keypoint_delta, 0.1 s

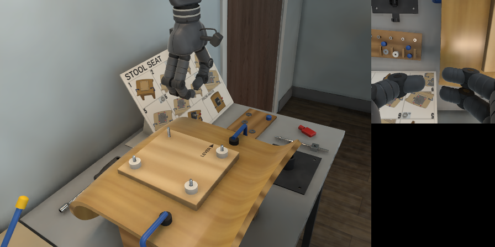R -8 365 715, 0 100 -1, -60 0 -80, 21, tips 0 -23 159, 15 21 161, -15 20 160. Base. Camera 625, -4 54 84, 100 7 0

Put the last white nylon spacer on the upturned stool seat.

R522527540503500507499501498t500500500i500500500m500500500 B500500500
